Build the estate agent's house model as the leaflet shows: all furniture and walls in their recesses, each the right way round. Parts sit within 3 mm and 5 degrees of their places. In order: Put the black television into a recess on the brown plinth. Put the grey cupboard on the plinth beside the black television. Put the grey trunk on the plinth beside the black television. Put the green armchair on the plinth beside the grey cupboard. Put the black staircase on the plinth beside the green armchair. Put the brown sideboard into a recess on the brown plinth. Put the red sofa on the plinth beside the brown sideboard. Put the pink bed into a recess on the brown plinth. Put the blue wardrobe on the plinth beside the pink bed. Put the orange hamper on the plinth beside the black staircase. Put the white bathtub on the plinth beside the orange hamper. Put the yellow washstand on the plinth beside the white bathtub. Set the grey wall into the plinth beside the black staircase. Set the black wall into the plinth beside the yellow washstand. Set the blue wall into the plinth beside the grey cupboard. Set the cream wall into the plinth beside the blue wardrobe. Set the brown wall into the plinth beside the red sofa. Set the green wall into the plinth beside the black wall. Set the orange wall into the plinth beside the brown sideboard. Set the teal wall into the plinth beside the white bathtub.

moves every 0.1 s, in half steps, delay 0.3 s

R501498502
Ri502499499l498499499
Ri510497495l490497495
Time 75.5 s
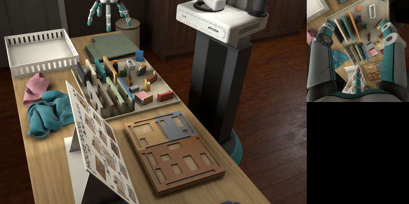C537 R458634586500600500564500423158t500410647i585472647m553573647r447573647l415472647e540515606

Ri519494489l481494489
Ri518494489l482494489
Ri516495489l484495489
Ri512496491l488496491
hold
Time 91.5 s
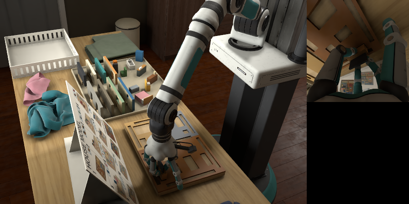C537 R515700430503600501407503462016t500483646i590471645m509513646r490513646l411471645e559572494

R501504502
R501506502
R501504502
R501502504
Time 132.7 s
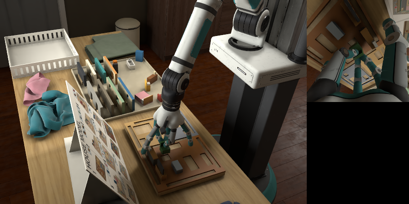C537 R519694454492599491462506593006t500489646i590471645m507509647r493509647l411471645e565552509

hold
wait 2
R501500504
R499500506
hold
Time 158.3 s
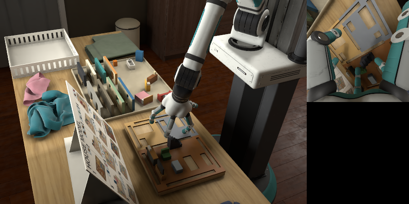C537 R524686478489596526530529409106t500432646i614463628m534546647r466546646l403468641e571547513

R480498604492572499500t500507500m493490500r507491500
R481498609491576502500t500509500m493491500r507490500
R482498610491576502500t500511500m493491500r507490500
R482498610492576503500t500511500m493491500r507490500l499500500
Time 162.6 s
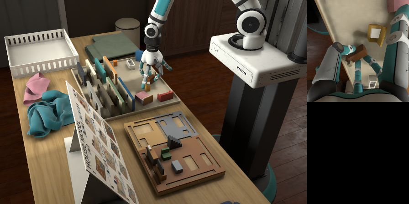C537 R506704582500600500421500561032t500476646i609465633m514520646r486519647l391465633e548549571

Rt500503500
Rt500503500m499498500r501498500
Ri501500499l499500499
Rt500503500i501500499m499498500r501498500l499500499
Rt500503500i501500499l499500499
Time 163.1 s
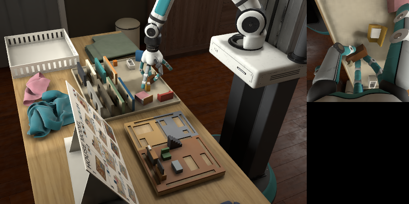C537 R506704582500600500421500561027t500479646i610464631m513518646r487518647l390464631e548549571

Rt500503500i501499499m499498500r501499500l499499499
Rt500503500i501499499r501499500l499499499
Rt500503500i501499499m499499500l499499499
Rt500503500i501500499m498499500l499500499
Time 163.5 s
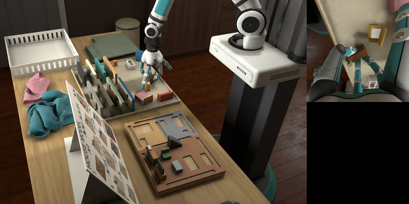C537 R506704582500600500421500561023t500482647i611464630m512516647r488516647l389464630e548549571

Rt500503500
Rt500503500i501500499l499500499
R501490502t500503500i501500499m500498500l499500499
R502478499i501500499r501498500l499500499
R503454495501496502500
R507436487501488502500
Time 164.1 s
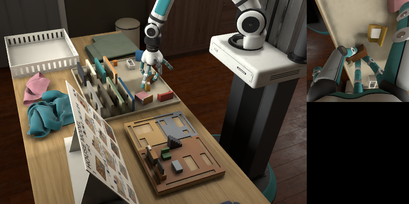C537 R506704582500600500421500561022t500483648i613463629m511517648r488517647l388463629e549548571

R513440472500474500500
R520458454499458498500
R525478437500442500500
R529492427500430500500
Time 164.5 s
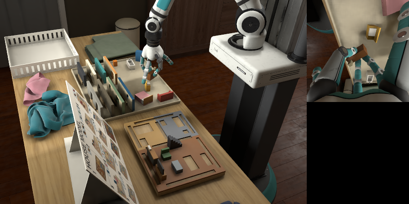C537 R507693579499600500417499556022t500483649i613463628m512517648r488517648l387463628e558541567

R531498420500426500500
R531500417500424500500
R534498417499422498500
R533498418499424498500
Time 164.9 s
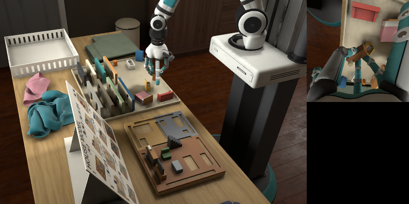C537 R513689565499600500401499512022t500483649i613463628m512517648r488517648l387463628e563537559

R533498418497424500500
R533500418497424500500
R533500418500424500500
R533498418500424500500
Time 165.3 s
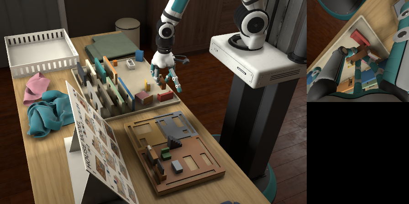C537 R520689547500600501411500455022t500483649i613463628m512517648r488517648l387463628e567536551

R533498418499424498500
R531498420497424500500
R531500420497424500500
R531498420499424498500
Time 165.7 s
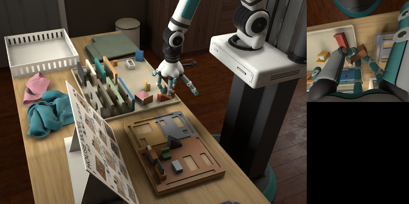C537 R527689528499600501451501413022t500483649i613463628m512517648r488517648l387463628e570535543

R533498418499424498500
R533498418499424498500
R531500420497424500500
R531498420497424500500
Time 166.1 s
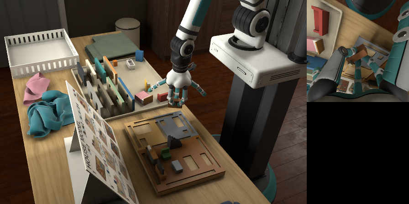C537 R534689510500600501508501400022t500483649i613463628m512517648r488517648l387463628e573536535

R531498420499424498500
R531498420499422498500
R531498420497422500500
R531498420500424500500
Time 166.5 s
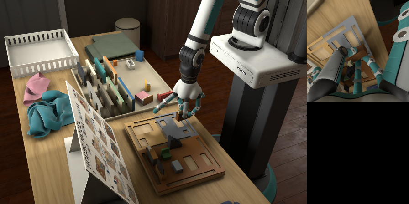C537 R541689492499600500562501421022t500483649i613463628m512517648r488517648l387463628e576538526

R531498420500424500500
R531500420499424498500
R531502423499428498500
R530508428497432500500
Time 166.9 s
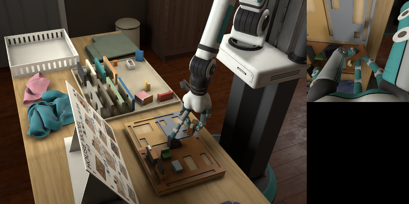C537 R548689473499600501595501469022t500483649i613463628m512517648r488517648l387463628e579541517

R524520443497444500500
R518530458499458498500
R509526475499474498500
R504516489498488501500
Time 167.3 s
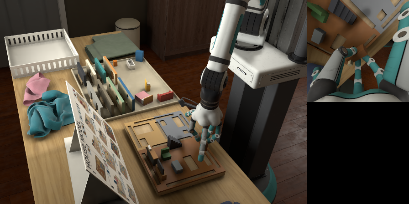C537 R555691456499600500597500523022t500483649i613463628m512517648r488517648l387463628e581546508

R502506499
hold
hold
hold
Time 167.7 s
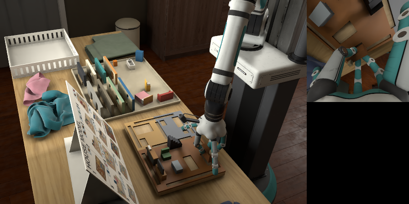C537 R557696451499600500592500539022t500483649i613463628m512517648r488517648l387463628e580549504

hold
R501498504
hold
R500496503
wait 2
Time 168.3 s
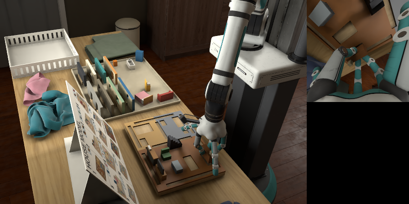C537 R556696451499600500592500539022t500483649i613463628m512517648r488517648l387463628e580549504

R502502503
R504504502497502500500
R503504500496502501500
R501502502
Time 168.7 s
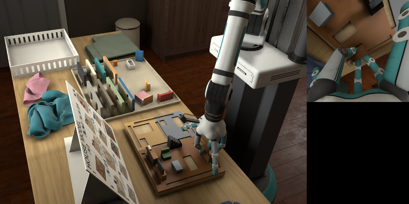C537 R556696451499600500592501539022t500483649i613463628m512517648r488517648l387463628e580549504

R502500503498500501500
hold
hold
hold
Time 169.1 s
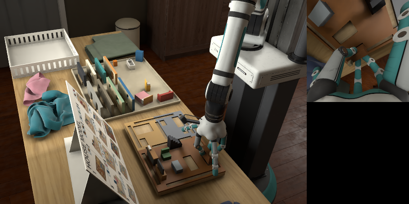C537 R557697451499600498593502538022t500483649i613463628m512517648r488517648l387463628e580549504

hold
R501500502
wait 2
R500498503
hold
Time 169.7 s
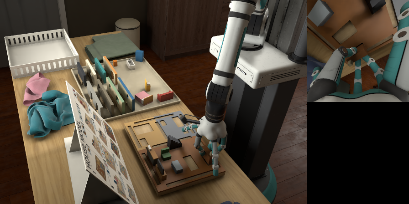C537 R557698451499600498593502538022t500483649i613463628m512517648r488517648l387463628e580549504

hold
R501498502501500502500
R500498500
hold
R501500502
R501502502
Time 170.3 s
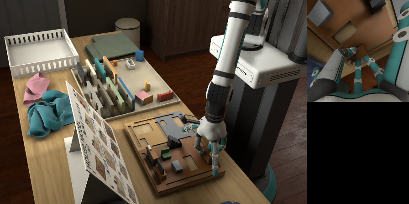C537 R557698451498600499593502538022t500483649i613463628m512517648r488517648l387463628e580550503

R501502502
R501504502
R501504502
R501504502
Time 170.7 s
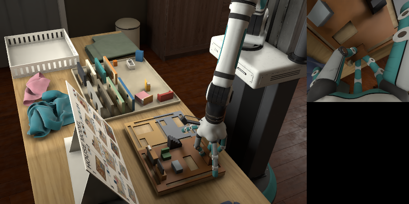C537 R557699451498600499593502538022t500483649i613463628m512517648r488517648l387463628e580550503

R500502503
R500500503
hold
hold
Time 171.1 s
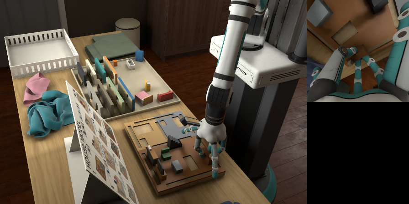C537 R557700451498600499593502538022t500484649i613463628m512517648r488517648l387463628e580551502

R501500502t500502500m500499500r500499500
R501502502t500499500m499500500r500499500
R501500502m500501500r500501500
Rm501501500r499501500
R500494503t500499500
R500492503t500499500m502501500r499501500
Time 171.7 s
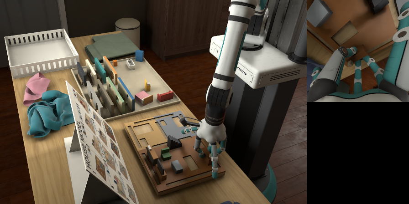C537 R557700451498600499593502538023t500482649i613463628m511517648r488517648l387463628e580551502

R501484504498502501500t500495500m503504500r497504500
R501476504498504501500t500492499m504505499r496505499
R499468511500514500500t500494498i500500501m503503499r497503499l500500501
R494466522500526500500m501500499r499500499
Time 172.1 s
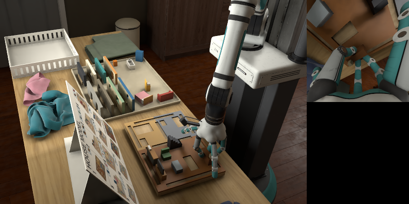C537 R556699451498600498593503537027t500481649i613463628m513519648r487519648l387463628e580550503

R490474533500542500500t500500499i499500501m499498499r501498499
R486490544502556499500
R484498551502568499500
R482498555500574500500
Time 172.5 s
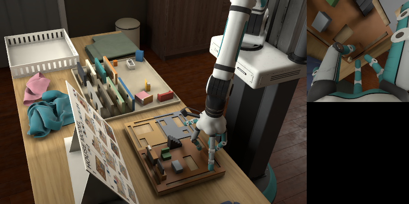C537 R555692455497600499598503518035t500475647i614463628m515521647r485521647l386463628e581545508

R483498556500576500500
R483498556500576500500
R480498556500576500500
R482500558500576500500
